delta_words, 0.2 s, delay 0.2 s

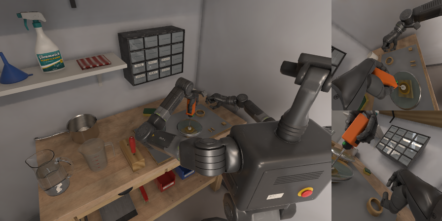R 285 714 1062, -63 74 24, -69 -67 28, 8, tips 18 30 106, 18 63 108, 6 43 74, -10 40 66, -21 39 60. L 154 625 900, 0 100 0, -51 0 -86, 35, tips 14 -22 124, 20 -72 125, 4 -72 125, -13 -72 121, -28 -87 110. Base. Camera 836, -1 58 81, 100 1 0

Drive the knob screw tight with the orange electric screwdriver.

R right 0 open 1t500500500i500500500m500500500l500500500 L down 4 tipaway 0 close 15t503457482i500527491m501514496r501506498l500499500 B500500500
